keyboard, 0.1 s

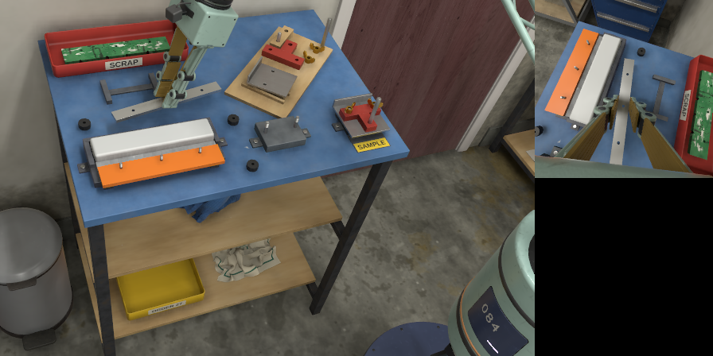R -77 918 976, -29 94 -18, -53 0 85, 27. Camera 1869, 12 76 63, 99 -15 0

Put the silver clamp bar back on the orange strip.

> d1 r5 s11 e1 x5
